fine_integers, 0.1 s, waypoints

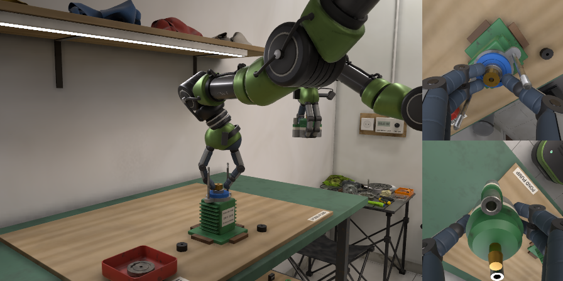R 592 -372 249, 0 0 -100, -75 66 0, 49, tips 0 -33 145, 12 34 146, -12 33 147. L 639 3 144, 6 5 -100, -71 -70 -8, 21, tips 0 20 144, 12 -18 146, -12 -18 146. Base. Camera 60 715 366, 64 -76 -12, -76 -65 0
59200,-37185,24900,-12938,28612,-32,4896,0,-3261,14490,1152,3369,14631,-1152,3322,14668,63911,345,14380,-28312,11857,-507,2100,0,2038,14393,1151,-1791,14584,-1152,-1751,14583,0,0,0

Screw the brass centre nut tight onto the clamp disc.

59236,-37218,24952,-13140,28547,22,3378,0,-995,13802,1151,1446,14211,-1151,1580,14316,63830,341,14404,-28848,10675,-398,2211,0,2038,14387,1152,-1938,14584,-1152,-1896,14583,18,-58,-1
